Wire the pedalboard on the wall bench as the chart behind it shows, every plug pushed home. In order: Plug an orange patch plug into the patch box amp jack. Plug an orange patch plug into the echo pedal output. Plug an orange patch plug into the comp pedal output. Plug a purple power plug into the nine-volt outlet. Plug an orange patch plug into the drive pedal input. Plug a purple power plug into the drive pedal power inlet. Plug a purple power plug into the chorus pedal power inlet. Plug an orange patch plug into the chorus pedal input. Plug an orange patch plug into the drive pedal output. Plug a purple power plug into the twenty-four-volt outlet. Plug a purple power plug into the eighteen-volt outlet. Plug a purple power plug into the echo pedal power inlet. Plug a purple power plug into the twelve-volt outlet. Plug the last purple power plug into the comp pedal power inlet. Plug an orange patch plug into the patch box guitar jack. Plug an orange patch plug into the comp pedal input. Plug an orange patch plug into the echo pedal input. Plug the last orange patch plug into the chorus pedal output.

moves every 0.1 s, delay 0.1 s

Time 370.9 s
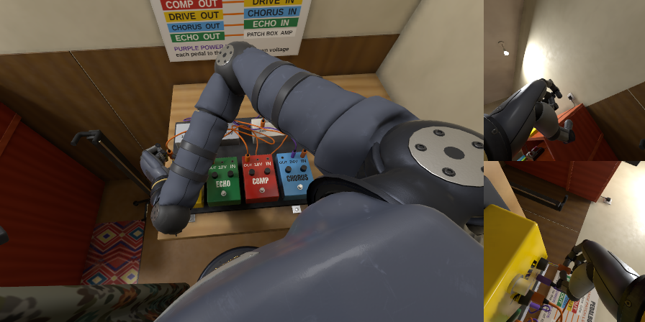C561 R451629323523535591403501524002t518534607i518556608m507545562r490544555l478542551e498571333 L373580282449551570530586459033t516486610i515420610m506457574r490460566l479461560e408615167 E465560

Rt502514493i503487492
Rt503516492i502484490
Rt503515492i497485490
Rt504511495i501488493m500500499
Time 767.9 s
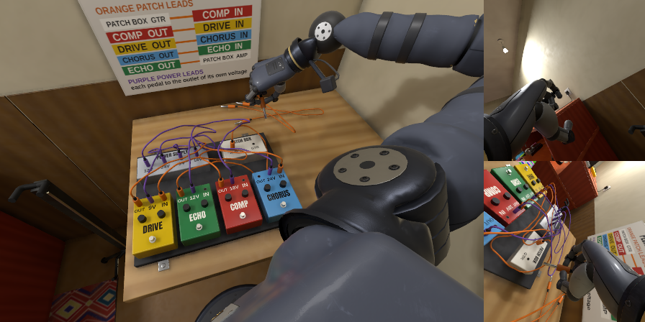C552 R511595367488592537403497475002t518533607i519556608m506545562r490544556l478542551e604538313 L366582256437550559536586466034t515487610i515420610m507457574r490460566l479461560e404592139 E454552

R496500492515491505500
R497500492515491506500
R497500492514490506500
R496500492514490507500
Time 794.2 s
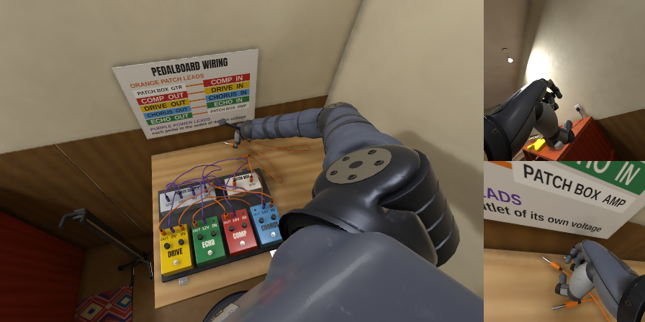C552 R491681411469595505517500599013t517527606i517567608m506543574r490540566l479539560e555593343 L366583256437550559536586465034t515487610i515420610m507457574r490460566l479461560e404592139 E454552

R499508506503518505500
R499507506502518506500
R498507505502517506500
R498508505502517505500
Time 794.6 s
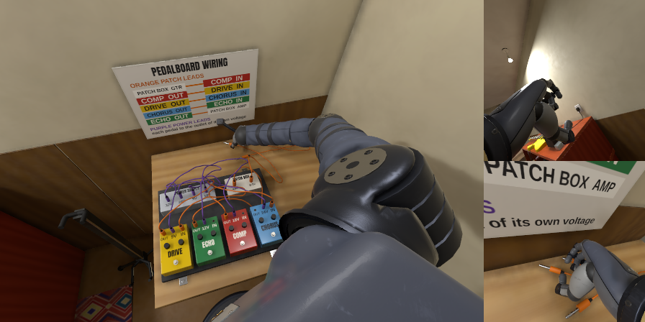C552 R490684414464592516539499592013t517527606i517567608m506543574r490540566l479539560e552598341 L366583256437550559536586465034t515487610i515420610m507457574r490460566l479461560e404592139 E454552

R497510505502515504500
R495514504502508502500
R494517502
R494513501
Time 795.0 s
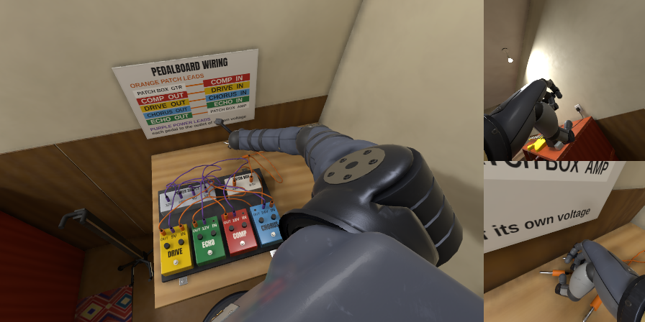C552 R489689416463589526557499582013t517527606i517567608m506543574r490540566l479539560e544604338 L366583256437550559536586465034t515487610i515420610m507457574r490460566l479461560e404592139 E454552

R496508501500500500500
R499505501
R500504500
hold
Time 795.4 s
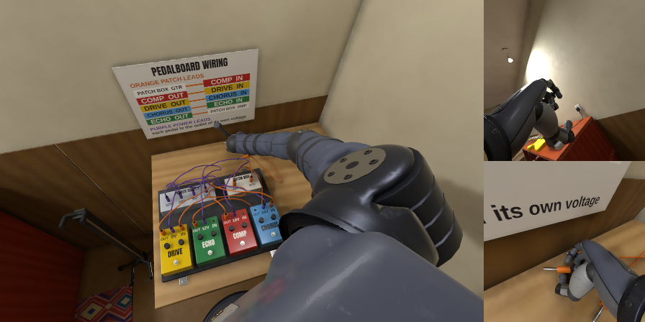C552 R487693417463589526557499582013t517527606i517567608m506543574r490540566l479539560e538607337 L366583256437550559536586466034t515487610i515420610m507457574r490460566l479461560e404592139 E454552

hold
hold
hold
hold
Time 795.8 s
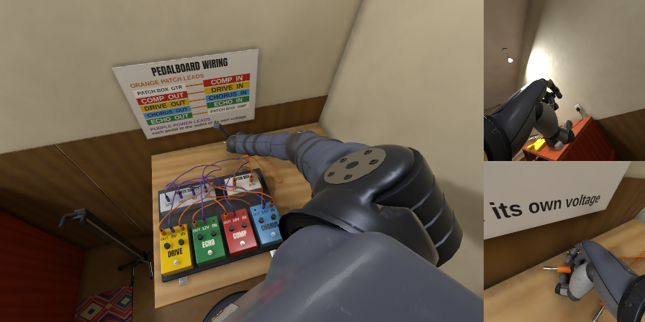C552 R487693417463589526557499582013t517527606i517567608m506543574r490540566l479539560e538607337 L366583256437550559536587466034t515487610i515420610m507457574r490460566l479461560e404592139 E454552

Rt500504500i500495500
hold
Rt500504500
Rt500503500i501495500
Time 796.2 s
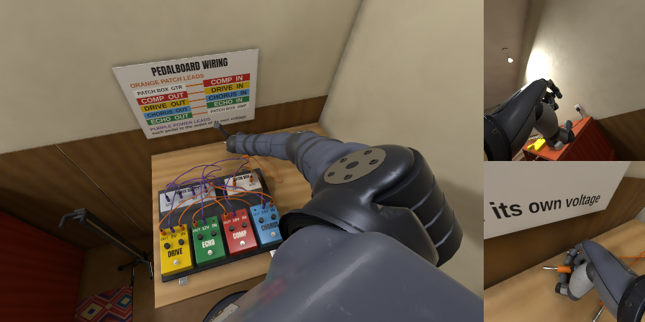C552 R487693417463589526557499582009t517530606i518564608m506543574r490540566l479539560e538607337 L366583256437550559536587466034t515487610i515420610m507457574r490460566l479461560e404592139 E454552

Ri501495500
Ri501495500
hold
Ri500497499m500500499r500500499l500500499
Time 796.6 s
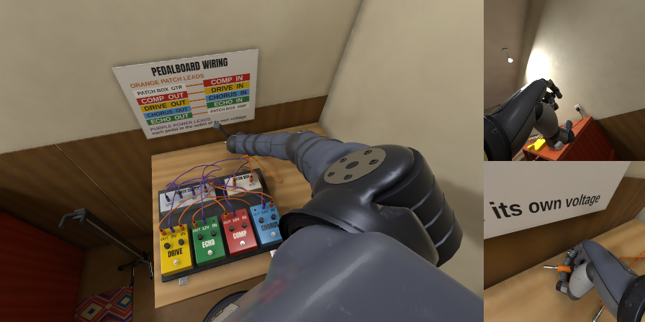C552 R487693417463589526557499582004t518532606i519559608m506543574r490540566l479539560e538607337 L366583256437550559536587466034t515487610i515420610m507457574r490460566l479461560e404592139 E454552

Rt500504498i500495497m500500497r500500497l500500497
Rt500505498
Ri501495498m500500497r500500497l501500497
Rt500503499i501496499m500500497r500500497l501501498
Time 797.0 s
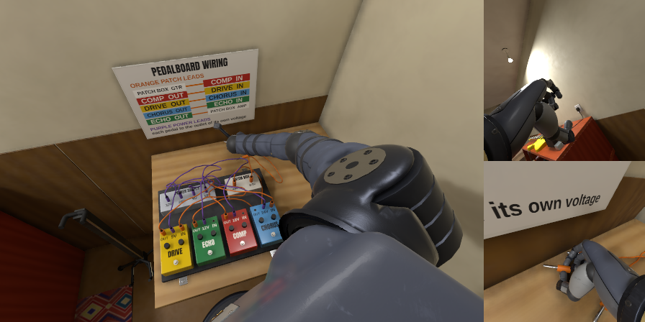C552 R487693417463589526557499582003t518533606i518558607m506543572r490540564l479539557e538607337 L366583256437550559536586466034t515487610i515420610m507457574r490460566l479461560e404592139 E454552

Rt500501499i500497499m500500497r500500497l501501498
Rm500500497l500501498
Rr500501498
R500499500t500503498i501496498r500501499e501497503
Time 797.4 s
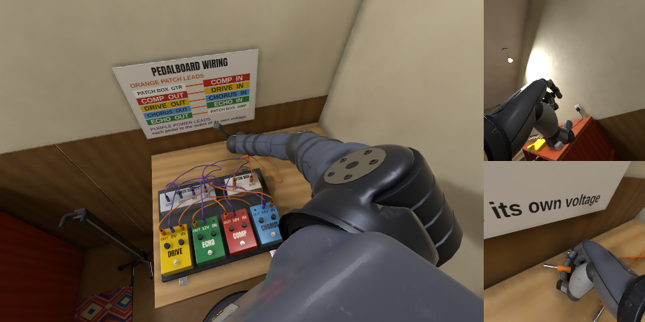C552 R487693417463589526557499582003t518533606i518558608m506544568r490540561l479540555e538607337 L366583256437550559536587466034t515487610i515420610m507457574r490460566l479461560e404592139 E454552

R500496500500500501500t500506497i501493497e504495504
R501490500t501509496i502491495m500501498r499501498l500500499
R502481499m500500497l500501498
R504474499t501509496i502490495m500500497r500501498
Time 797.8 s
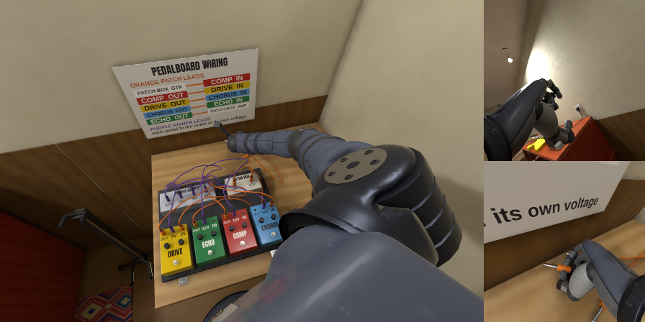C552 R488691417463589526557500582002t518534606i518558608m506544567r490541560l479541554e541605338 L366583256437550559536586465034t515487610i515420610m507457574r490460566l479461560e404592139 E454552

R505470499499500500500m500501498r500501498l500501498
R504473499t501512494i502488494m500501498
R502485499t501514493i503487493
Rt501515492i503486492r500501499
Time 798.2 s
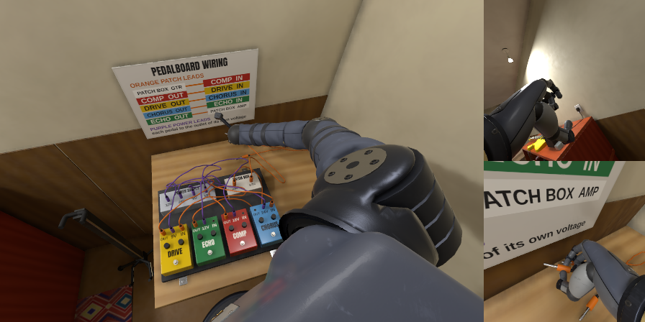C552 R489679416463589526557500582002t518534606i519557608m506545564r490542557l478542551e549599341 L366583256437550559536587466034t515487610i515420610m507457574r490460566l479461560e404592139 E454552

R500500500t500510495i502490495m500501499r500501498l500500499
Rt500509495i502491495r500501499
R500497498500499500500
R501487490499495498500
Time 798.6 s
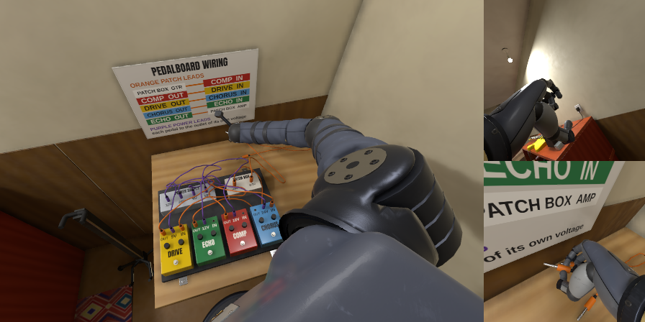C552 R490678416463589525557500582003t518534606i518557608m506546562r490543555l478542550e550598341 L366583256437550559537586465034t515487610i515420610m507457574r490460566l479461560e404592139 E454552

R503476483498491495500
R503466476497487493500m500499500e528472506
R503461471497485492500t501512494i502489494
R503460470497484491500t501514492i502487492
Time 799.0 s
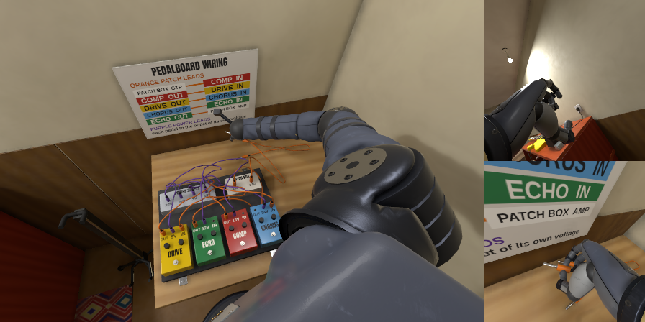C552 R490669409466592519546499589003t518534606i519557608m506546562r490543556l478542550e559591342 L366583256437550559536587466034t515487610i515420610m507457574r490460566l479461560e404592139 E454552

R503464470496483490500t501516491i503485491
R502469473497483490500t502518490i503483489
R502475475498483491500t503520488i502482487
R502483478498483491500
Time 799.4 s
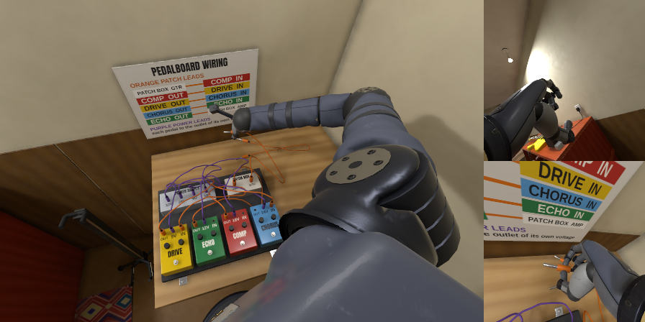C552 R492654396476597508524498597002t518534606i519557608m506545562r490543556l478542550e569580343 L366583256437550559536587466034t515487610i515420610m507457574r490460566l479461560e404592139 E454552

R501489480499483490500i504482488
R500495482500484490500t502517490i504484490
R501498484501484491500t501513493i503488493m500501499r499500499
R501500484501484491500t500509496i501492496
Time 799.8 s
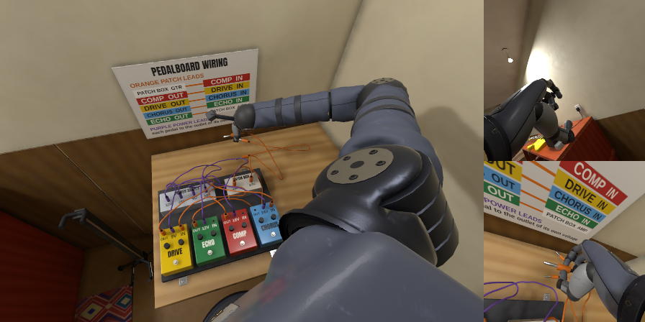C552 R493648387489599503498497600001t518534606i519557607m506545562r490543556l478542550e573575342 L366583256437550559536587466034t515487610i515420610m507457574r490460566l479461560e404592139 E454552

R501500483501484490500i502491496
R501499483501484491500m500500501
R501499483502484491500
R501500483503484491500
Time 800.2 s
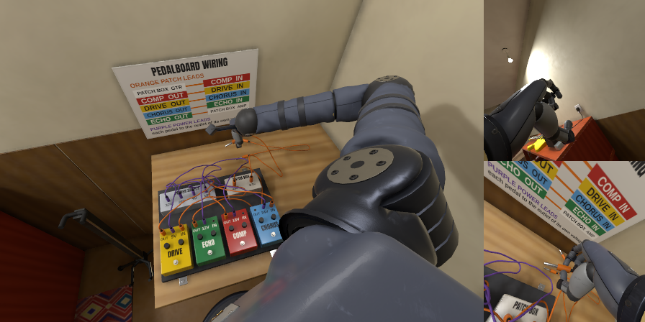C552 R494648380502600504474497596003t518534606i519557608m506546561r489543555l478542550e575573342 L366583256437550559536586466034t515487610i515420610m507457574r490460566l479461560e404592139 E454552

R501501483504484491500
R501500483504484492500
R501500483505484492500
R501500483506484493500
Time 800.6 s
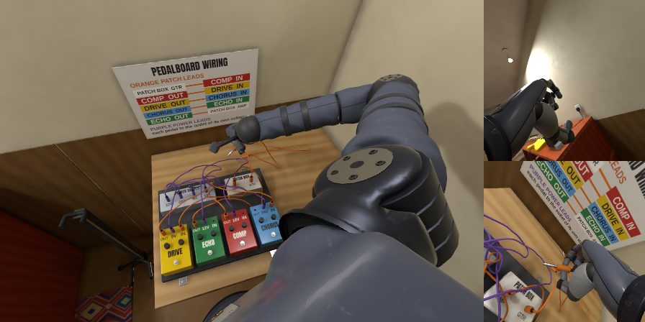C552 R495648372515598513448496585003t518534606i519557608m506546562r489543555l478542550e577572341 L366583256437550559536586466034t515487610i515420610m507457574r490460566l479461560e404592139 E454552

R501500483506484493500
R502500483506484493500
R502500483506484493500
R501500483507484493500
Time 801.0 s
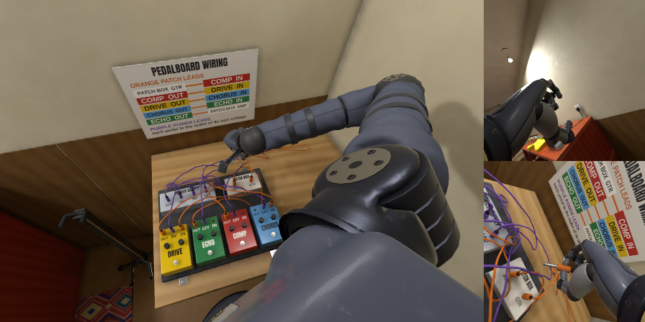C552 R496648366520595525430495572003t518534606i519557608m506546562r489543555l478542550e578571340 L366583256437550559536586466034t515487610i515420610m507457574r490460566l479461560e404592139 E454552

R501500482507484494500
R501500482508484495500
R502500482508484496500
R502500482508484497500
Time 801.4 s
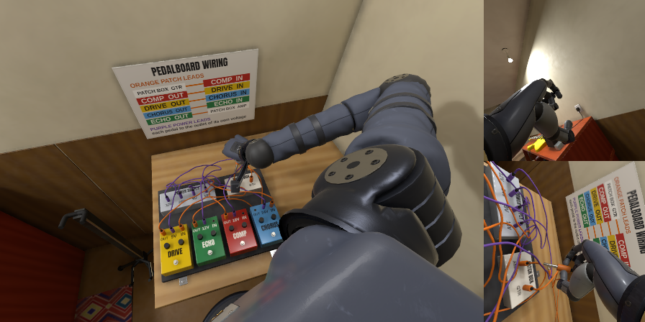C552 R497648358520589541415496552003t518534606i519557608m506546562r489543555l478542550e580571339 L366583256437550559536586466034t515487610i515420610m507457574r490460566l479461560e404592139 E454552

R502500483509484497500
R501501483509484497500
R501501483509484497500
R502500482509484498500
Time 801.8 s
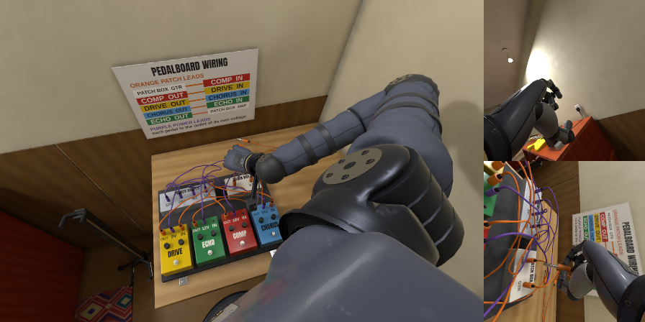C552 R497648350511581558403495526003t518534606i519557608m506546562r489543555l478542550e583570337 L366583256437550559536586466034t515487610i515420610m507457574r490460566l479461560e404592139 E454552

R502500483509484498500t502509496i501490494r500500501
R503500483510484499500
R502500482510484500500
R502501482509484501500
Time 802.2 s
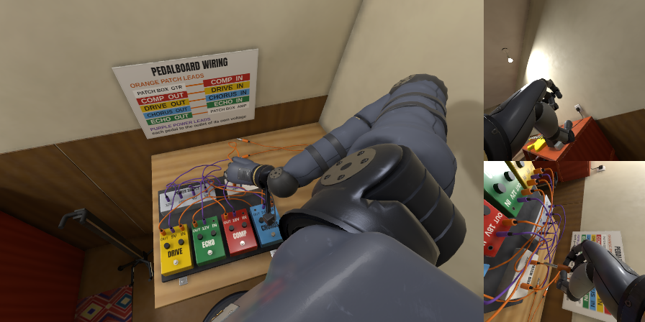C552 R498647343497571571400495500003t519534606i518557608m506546562r489543556l478542550e586569336 L366583256437550559536586466034t515487610i515420610m507457574r490460566l479461560e404592139 E454552

R502501483509484501500
R503500483509484502500t501510495
R503500483509484503500t501509496i502491495
R502501483509484503500
